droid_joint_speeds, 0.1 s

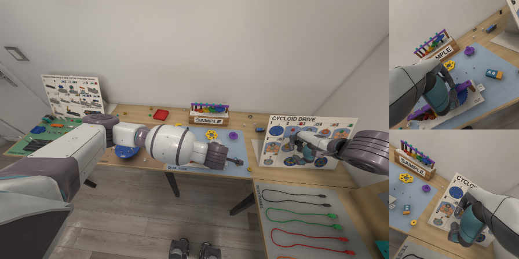R joints 74 91 -82 139 43 -56 63, 465 -366 212, 0 0 -100, 100 1 0, 11, tips 24 36 133, 26 80 135, 9 54 93. L joints 70 29 -96 125 19 -95 99, 481 -42 70, 1 0 -100, -100 -5 -1, 0, tips 24 -43 133, 28 -72 134, 9 -55 78. Torso joints 553. Base. Head 9 50. Camera 125 12 708, 64 10 -76, 15 -99 0

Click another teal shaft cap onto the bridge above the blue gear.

[0.00, 0.00, 0.00, 0.01, -0.01, 0.00, 0.01, 0.91, 0.000, 0.000, 0.000, 0.000, 0.000, 0.000, 0.000, 0.000, 0.000, 0.01, 0.00, 0.03, 0.03, 0.02, -0.03, -0.01, 1.00, 0.000, 0.000, 0.000, 0.000, 0.000, 0.000, 0.000, 0.000, 0.000, 0.001, 0.000, 0.000, 0.00, 0.00, 0.00]
